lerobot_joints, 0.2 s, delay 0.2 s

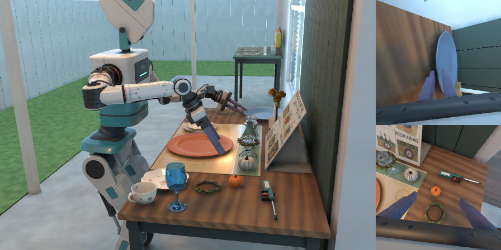R joints 90 74 -86 97 -94 64 10, 565 -403 182, 49 13 -86, 25 -97 0, 128. L joints 13 37 23 62 -102 46 30, 598 592 30, 90 -7 -44, 44 -4 90, 20. Torso joints 332. Base. Camera 734 -1699 679, -20 93 -31, 98 21 -3
{"right_j1.pos": 90.1, "right_j2.pos": 74.0, "right_j3.pos": -86.3, "right_j4.pos": 96.9, "right_j5.pos": -94.3, "right_j6.pos": 63.7, "right_j7.pos": 9.6, "right_grip.pos": 100, "left_j1.pos": 13.1, "left_j2.pos": 37.4, "left_j3.pos": 23.0, "left_j4.pos": 62.1, "left_j5.pos": -101.9, "left_j6.pos": 46.4, "left_j7.pos": 30.1, "left_grip.pos": 15, "t1.pos": 331.8, "forward.pos": 0.0, "left.pos": 0.0, "turn_left.pos": 0.0}

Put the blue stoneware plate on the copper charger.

{"right_j1.pos": 90.0, "right_j2.pos": 74.0, "right_j3.pos": -86.3, "right_j4.pos": 96.9, "right_j5.pos": -94.3, "right_j6.pos": 63.7, "right_j7.pos": 9.6, "right_grip.pos": 100, "left_j1.pos": 17.1, "left_j2.pos": 37.1, "left_j3.pos": 20.9, "left_j4.pos": 57.8, "left_j5.pos": -102.1, "left_j6.pos": 45.7, "left_j7.pos": 28.3, "left_grip.pos": 15, "t1.pos": 331.8, "forward.pos": 0.0, "left.pos": 0.0, "turn_left.pos": 0.0}
